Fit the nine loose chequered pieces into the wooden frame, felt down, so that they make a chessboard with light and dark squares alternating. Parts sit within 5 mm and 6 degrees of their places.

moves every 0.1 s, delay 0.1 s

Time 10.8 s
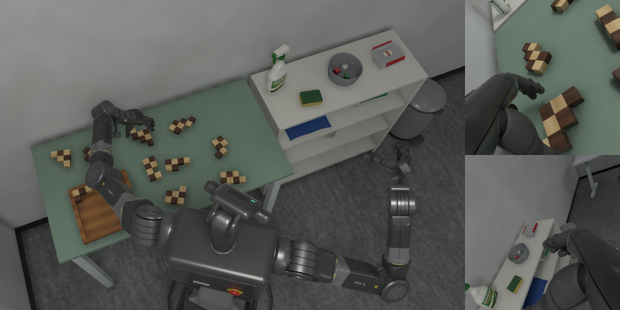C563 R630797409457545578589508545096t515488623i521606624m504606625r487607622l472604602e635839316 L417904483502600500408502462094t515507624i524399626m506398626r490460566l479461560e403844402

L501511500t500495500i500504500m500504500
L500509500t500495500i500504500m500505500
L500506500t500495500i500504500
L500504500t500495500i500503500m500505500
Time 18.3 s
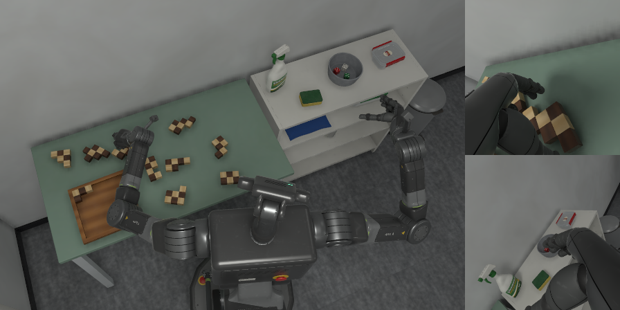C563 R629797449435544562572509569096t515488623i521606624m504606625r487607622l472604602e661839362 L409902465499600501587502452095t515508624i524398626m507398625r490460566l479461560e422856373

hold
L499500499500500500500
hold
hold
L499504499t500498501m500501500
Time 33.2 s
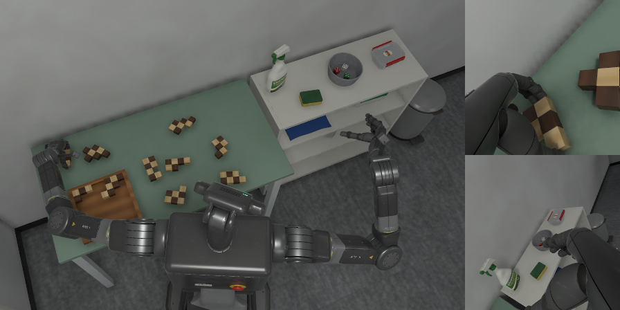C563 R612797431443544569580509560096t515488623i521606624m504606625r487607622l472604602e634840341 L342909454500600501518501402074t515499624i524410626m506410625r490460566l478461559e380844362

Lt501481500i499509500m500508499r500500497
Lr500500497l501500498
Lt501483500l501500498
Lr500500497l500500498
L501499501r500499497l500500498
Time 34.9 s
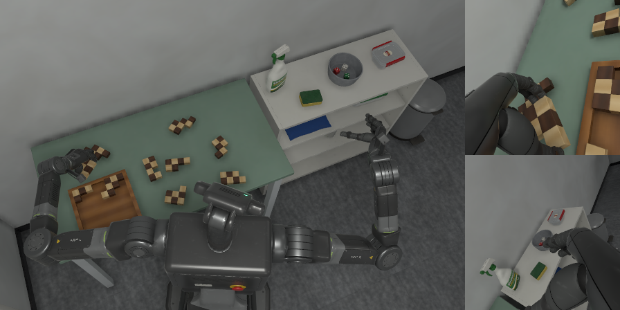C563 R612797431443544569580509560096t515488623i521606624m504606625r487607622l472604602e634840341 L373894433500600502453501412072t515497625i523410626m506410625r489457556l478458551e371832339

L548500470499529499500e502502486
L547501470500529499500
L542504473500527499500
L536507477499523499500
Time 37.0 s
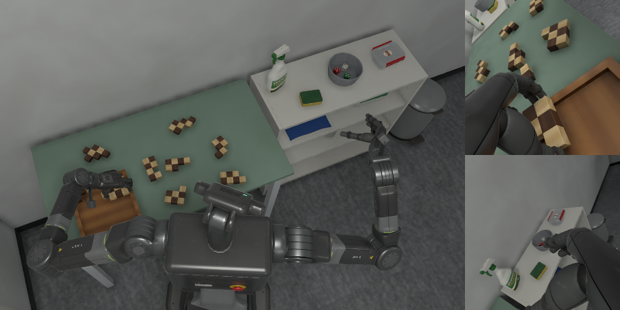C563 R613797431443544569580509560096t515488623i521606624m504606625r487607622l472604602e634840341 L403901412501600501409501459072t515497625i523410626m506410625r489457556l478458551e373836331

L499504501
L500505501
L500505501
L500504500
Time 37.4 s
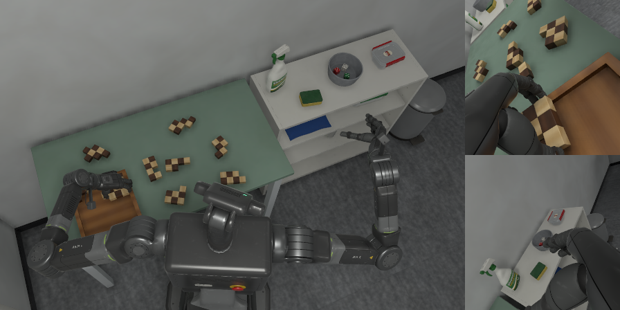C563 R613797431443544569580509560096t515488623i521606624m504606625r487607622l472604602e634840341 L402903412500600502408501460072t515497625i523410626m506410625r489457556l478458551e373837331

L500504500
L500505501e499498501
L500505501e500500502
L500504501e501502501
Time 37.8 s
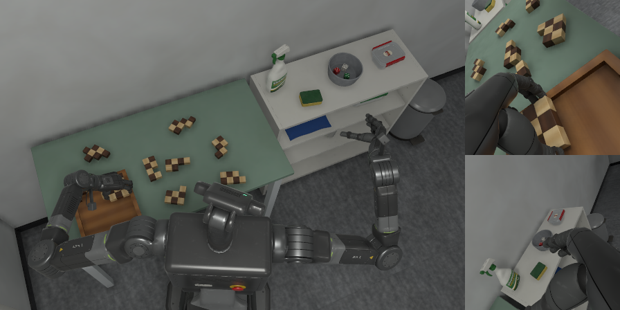C563 R613797431443544569580509560096t515488623i521606624m504606625r487607622l472604602e634840341 L402905412500600502408501460072t515497625i523410626m506410625r489457556l478458551e373837331

L500504502e501503501
L500503502
L500502502
L500502501
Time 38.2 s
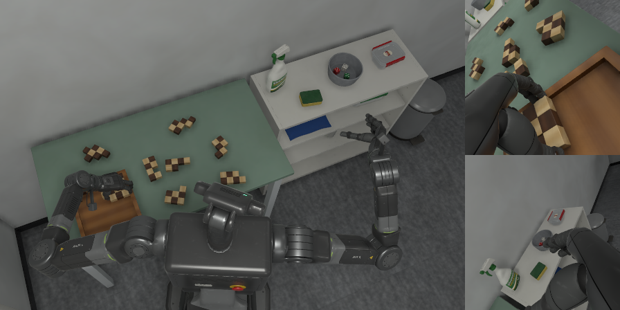C563 R613797431443544569580509560096t515488623i521606624m504606625r487607622l472604602e634840341 L402906413500600502408501460072t515497625i523410626m506410625r489457556l478458551e373838332

L500503501
L500499501
Lt499483500i500509500m499508500
hold
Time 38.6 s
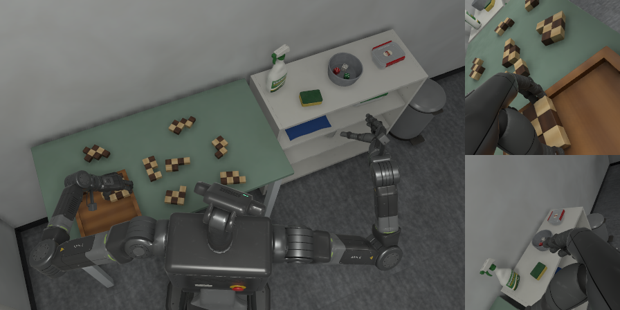C563 R613797431443544569580509560096t515488623i521606624m504606625r487607622l472604602e634840341 L402906413501600502408501460072t516497625i524410626m506410625r489457556l478458551e374839332

L500500501
hold
hold
Lt500491500i500505500m500504500
L500499501t500499500i500501500m500501500
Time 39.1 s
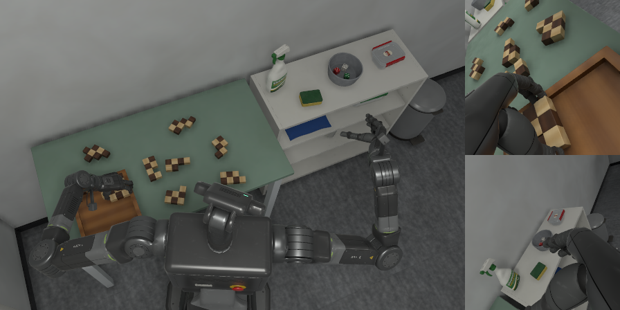C563 R613797431443544569580509560096t515488623i521606624m504606625r487607622l472604602e634840341 L402906413500600502408501460072t515497625i524410625m506410625r489457556l478458551e373838332

L500498501t500501500i500499500m500499500
Lt500501500i500498500m500498500
Lt500501500i500498500m500498500
L500499500t500502500i500497500m500497500
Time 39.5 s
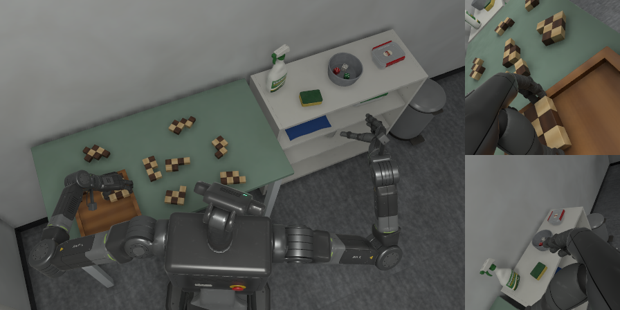C563 R613797431443544569580509560096t515488623i521606624m504606625r487607622l472604602e634840341 L402906413500600502408501460077t516500625i524408625m506408625r489457556l478458551e373838332

Lt500503500i500497500m500497500
Lt500502500i500497500m500496500r500501502l501501502
L500499501t499497500i500503500m500503500r501502510l501503509
L500492501t500495500i500505500m500505500
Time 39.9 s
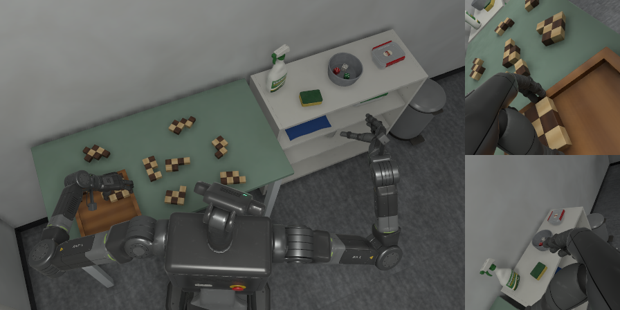C563 R613797431443544569580509560096t515488623i521606624m504606625r487607622l472604602e634840341 L402906412500600502408501460083t515502624i524405625m506405625r490458557l478459552e373838332

L501484502r500501507
L507479506500499500500t500496500i500503500m500503500
L516477510t500496500i500503500m500502500
L526476517500498499500t500499500i500501500m500501500
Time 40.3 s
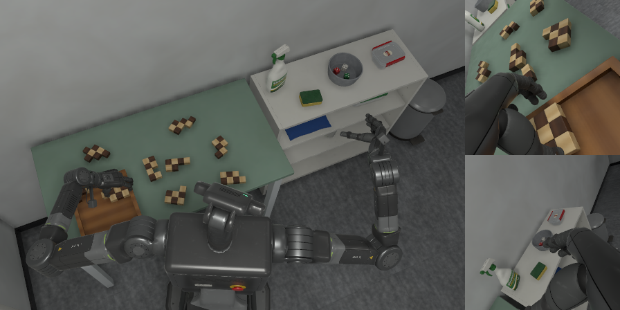C563 R612797431443544569580509560096t515488623i521606624m504606625r487607622l472604602e634840341 L404899414500600502409501459071t515497625i524411625m506410625r490460566l479461560e372836332

L535478523499497499500t500496500i500503500m500503500
L540486527500496500500t499500500i500499500m501500500
L544494529500495500500m500499500e508521530
L548499531500495499500t500501500m500499500e518538533
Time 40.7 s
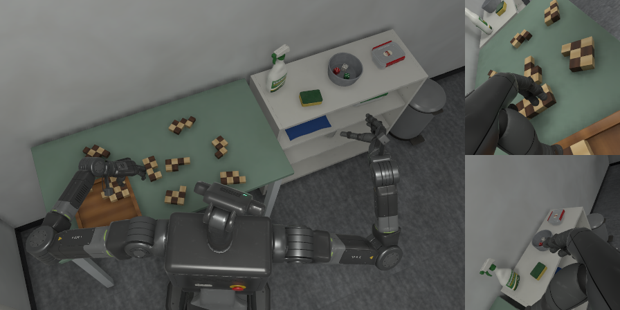C563 R613797431443544569580509560096t515488623i521606624m504606625r487607622l472604602e634839341 L422892424500600501411501454068t515494625i524412625m507412625r490460566l479461560e372836344

L551500533500496499500
L551499533501496500500
L552499534501495500500
L552499533501495499500
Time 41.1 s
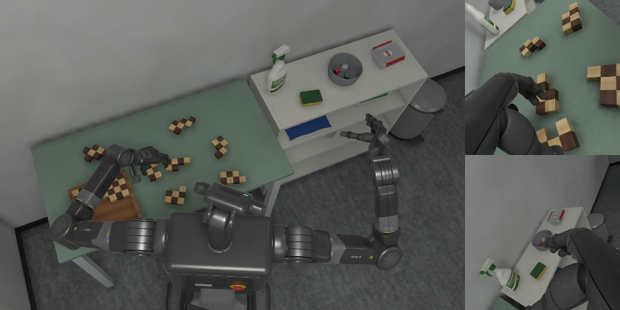C563 R613797431443544569580509560096t515488623i521606624m504606625r487607622l472604602e634839341 L444892438501600501414501449069t515495625i524411625m506411625r490460566l479461560e384852361

L551499533500495499500
L551499533500495499500
L551499533501496500500
L550499532501496500500
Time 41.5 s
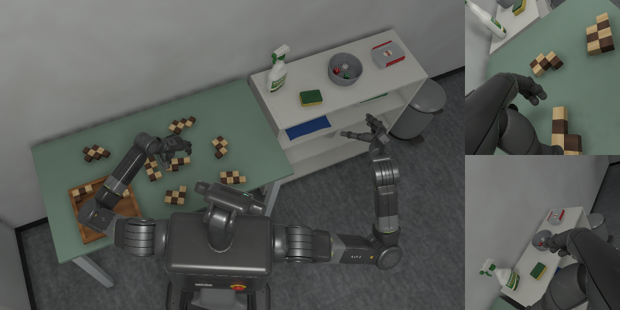C563 R613797432443544569580509560096t515488623i521606624m504606625r487607622l472604602e634839341 L464892449502600501417502444069t515495625i524411625m506411625r490460566l479461560e397860374

L551499532501495499500
L550499532501495499500
L549500532501496500500
L545508529501496500500
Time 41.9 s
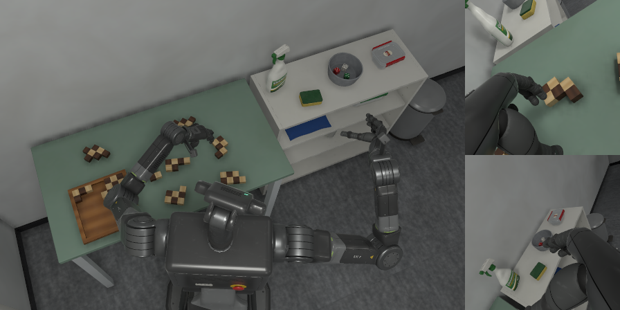C563 R613797432443544569580509560096t515488623i521606624m504606625r487607622l472604602e634839341 L487891463502600501421502438069t515495625i524411625m506411625r490460566l479461560e416863389

L539519525501496499500
L530522519501497499500
L521518514501498499500
L511514508
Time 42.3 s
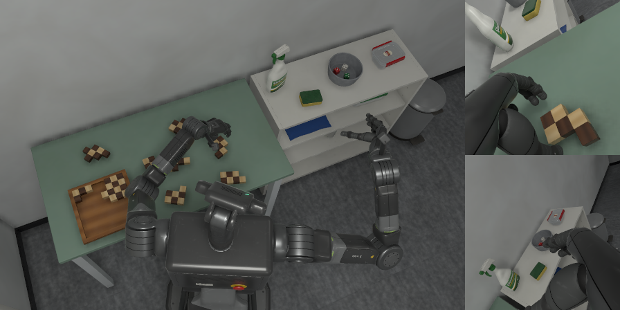C563 R613797432443544569580509560096t515488623i521606624m504606625r487607622l472604602e634839341 L504899473502600501424502435069t515495625i524411625m506411625r490460566l479461560e435862398

L502510503
L498506500
hold
hold
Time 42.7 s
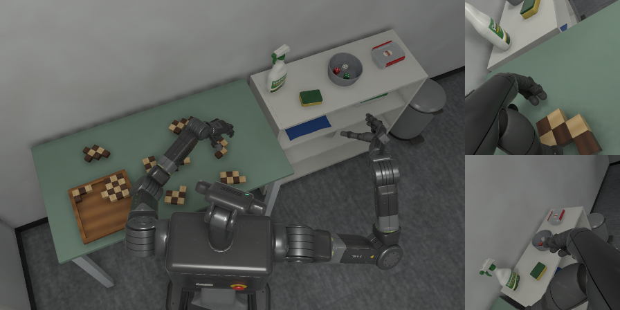C563 R613797432443544569580509560096t515488623i521606624m504606625r487607622l472604602e634839341 L505902474502600502425503434069t515495625i524411625m506411625r490460566l479461560e437863398

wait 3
L498499499
L498499498
hold
hold
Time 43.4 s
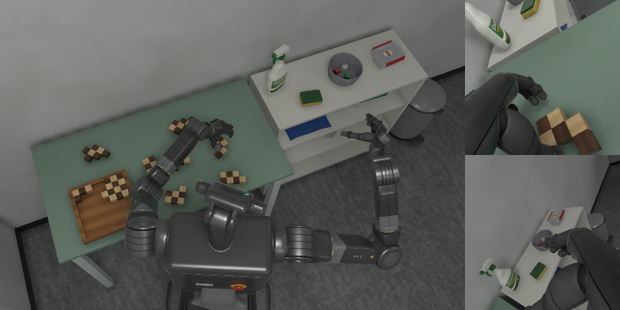C563 R613797432443544569580509560096t515488623i521606624m504606625r487607622l472604602e634839341 L505902473502600502425503434069t515495625i524411625m506411625r490460566l479461560e436863397

L500503499t500499500i500502500m500502500
L501508498500500501500t500496500i500505500m500505500
L501512498i500505500m500505500
L500512499t500496500i500505500m500505500
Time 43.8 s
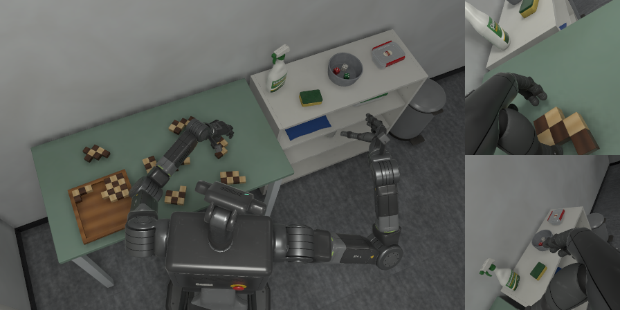C563 R613797432443544569580509560096t515488623i521606624m504606625r487607622l472604602e634839341 L505904473502600502425502434066t515494625i524413625m506413625r490460566l479461560e437864397

L500510499t500496500i500505500m500505500
L500507499t500496500i500505500m500505500
L500504500t500496500i500505500m500505500
L499502500t500496500i500505500m500505500
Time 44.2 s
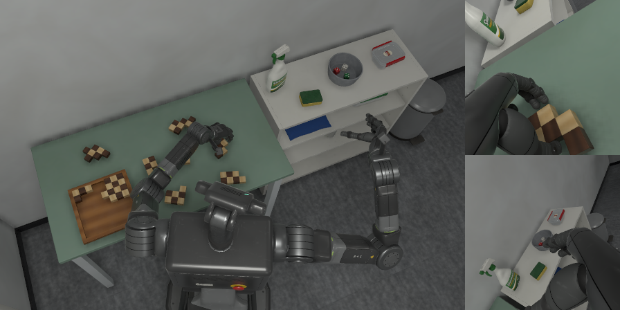C563 R613797432443544569580509560096t515488623i521606624m504606625r487607622l472604602e634839341 L505909473501600502425502434053t515488625i524420625m506420626r490460566l479461560e438865396

Lt500496500i500505500m500505500
Lt500501500i500505500m500502500
Lt500496500i499502500
Lt500488498i499504499m500504498r500500498l500500498
Lt501481497i499506499m500507498r500500497l501500497
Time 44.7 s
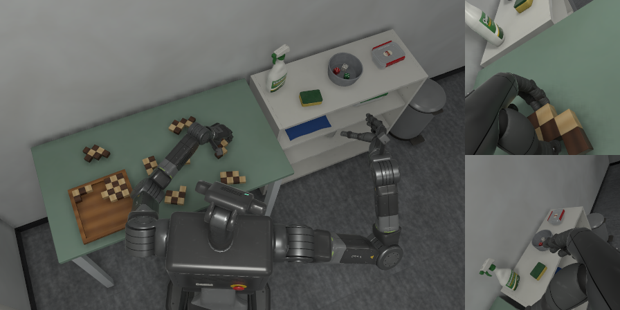C563 R613797432443544569580509560096t515488623i521606624m504606625r487607622l472604602e634839341 L505909473501600502425502434049t515488625i524424626m506424626r490460566l479461560e438865396

Lt501482497i499507499m500508498
Lt501482498i499510499m500510498r500500497l501499497
Lr500500497
L499498500l500500498
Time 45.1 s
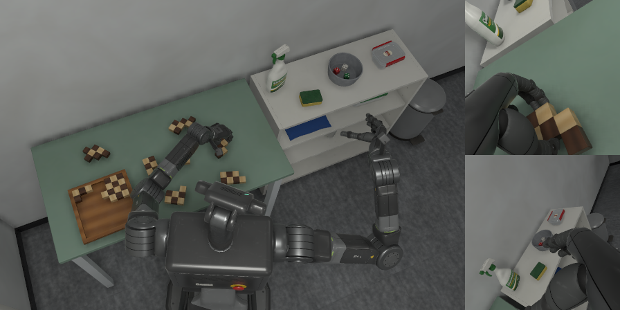C563 R613797432443544569580509560096t515488623i521606624m504606625r487607622l472604602e634839341 L505909473501600502425502434046t515485624i523424625m507424625r490460562l479461557e438865396

L499494500t501482497r500499497l500500498
L498488499500499500500
L492482495500495500500r500499497l500499498
L484476491500490500500
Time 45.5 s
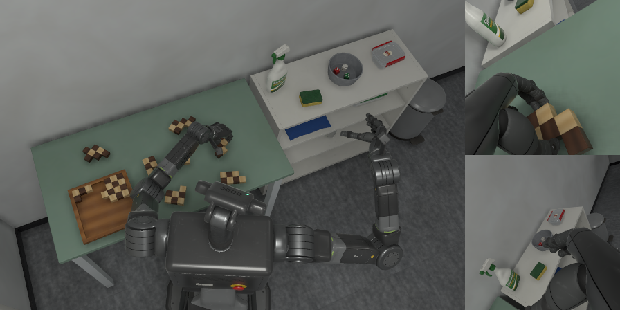C563 R613797432443544569580509560096t515488623i521606624m504606625r487607622l472604602e634839341 L505907473501600502425502434046t515486625i523425626m507424625r490459559l479460554e437864396

L472466485500484500500
L463458480500479500500r500499499l500499498
L455470475500473500500
L450488472499470500500
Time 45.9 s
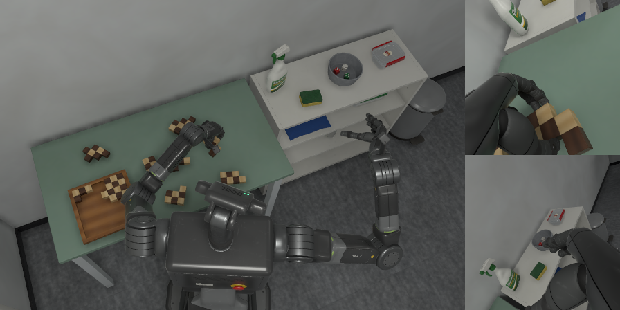C563 R613797432443544569580509560096t515488623i521606624m504606625r487607622l472604602e634839341 L494894468501600502441502419046t515486624i523425626m507424625r490459557l478459552e428866391

L448499471499469500500r499499499
L448500471499468500500
L448500471499468500500
L447500471499468501500
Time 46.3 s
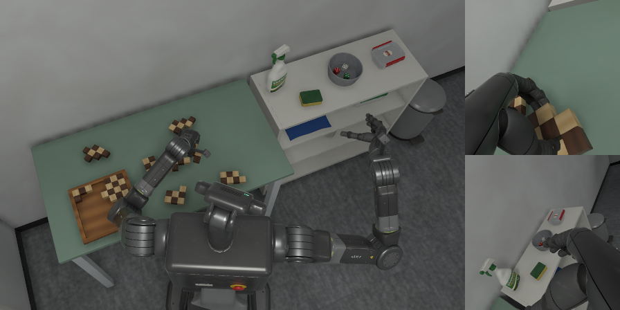C563 R613797432443544569580509560096t515488623i521606624m504606625r487607622l472604602e634839341 L473891456501600502482502402046t515486624i523425626m507424625r490458556l478458551e417872377

L447500471500468501500
L447501472500468501500
L447501472499468501500
L447501472499468500500
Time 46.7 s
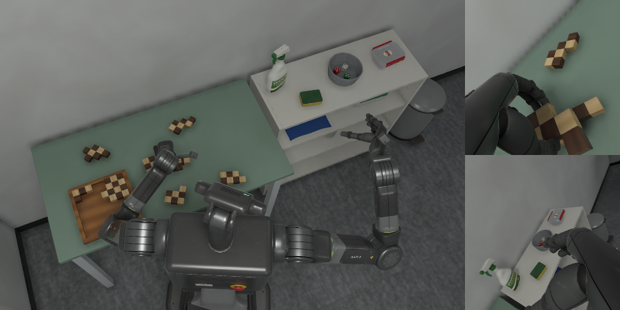C563 R613797431443544569580509560096t515488623i521606624m504606625r487607622l472604602e634840341 L450891445500600503528503404046t515486624i523425626m507424625r489457556l478458551e411875364

L446500471499468500500
L446500471499468501500
L446501472499468501500
L446501472499468500500
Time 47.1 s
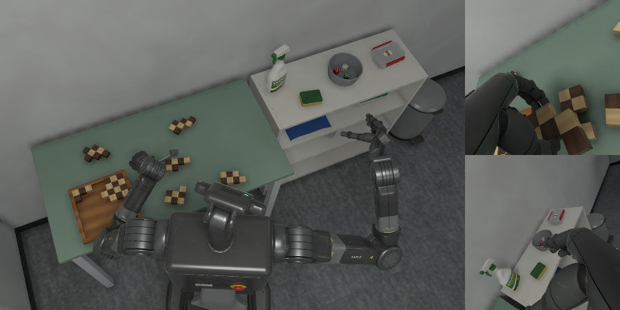C563 R613797431443544569580509560096t515488623i521606624m504606625r487607622l472604602e634840341 L428891433499600502568502427046t515486624i523425626m507424625r489457556l478458551e408876352

L446501472499468500500
L447501472499468501500
L446500473499467501500e527515492
L446500473499467500500e549524502
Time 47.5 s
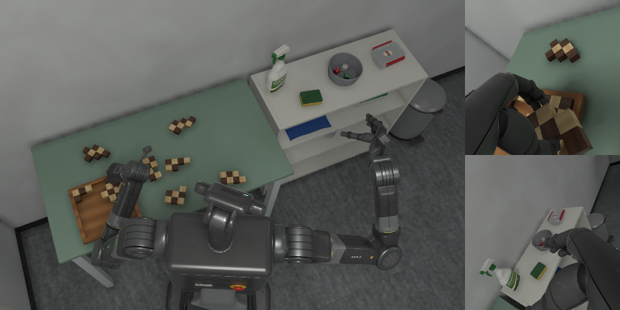C563 R613797431443544569580509560096t515488623i521606624m504606625r487607622l472604602e634840341 L406891421498600501594502465046t515486624i523425626m507424625r489457556l478458551e407876344

L448502471499468500500e548520512
L448504471498468500500e534511517
L452512474498471500500e526506519
L459521479499475501500e516503513
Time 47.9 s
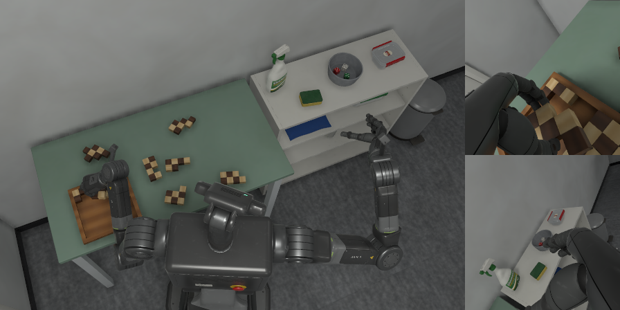C563 R613797431443544569580509560096t515488623i521606624m504606625r487607622l472604602e634840341 L383891410499600500599501512046t515486624i523425626m507424625r489457556l478458551e424883347

L469522484499481501500
L477517488499487500500
L488512494499493500500
L496508498
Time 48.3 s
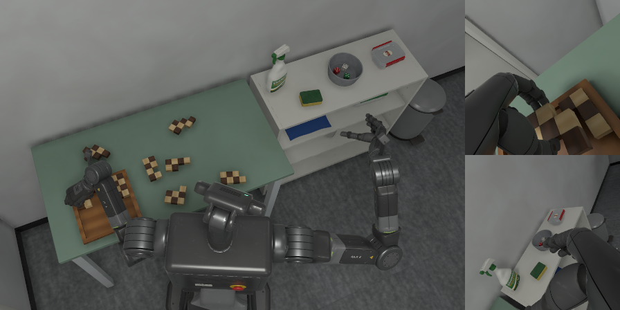C563 R613797431443544569580509560096t515488623i521606624m504606625r487607622l472604602e634840341 L368899402499600499591501541046t515486624i523425626m507424625r489457556l478458551e428884351

L500504501
hold
Lt502481497i500509498m499509498
hold
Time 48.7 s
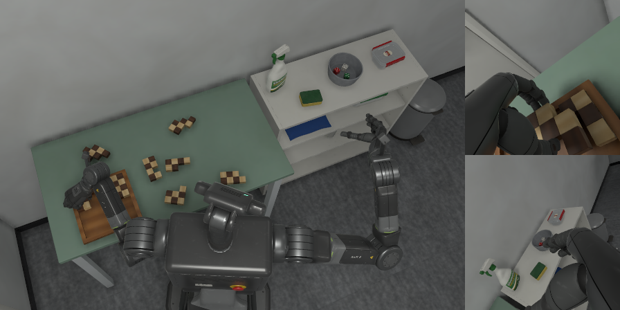C563 R613797431443544569580509560096t515488623i521606624m504606625r487607622l472604602e634840341 L368900402499600499591502542046t515486624i523425626m507424625r489457556l478458551e428884351

hold
hold
L500500501
L500501502
hold
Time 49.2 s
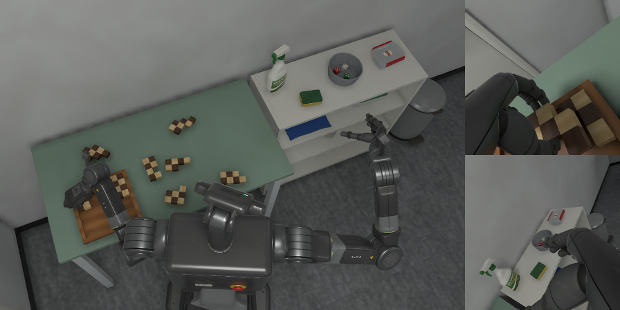C563 R613797431443544569580509560096t515488623i521606624m504606625r487607622l472604602e634840341 L368900402499600498591502541046t515486625i524425625m506424625r489457556l478458551e428884351

hold
hold
L499500500
L497501499500501499500
L497503499
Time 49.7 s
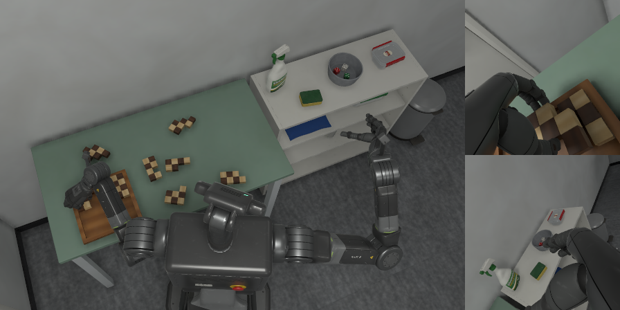C563 R613797431443544569580509560096t515488623i521606624m504606625r487607622l472604602e634840341 L368901402499600499591502541046t515486625i524425625m506424625r489457556l478458551e428884351

L498505500
L499506500
L500506500
L500506500
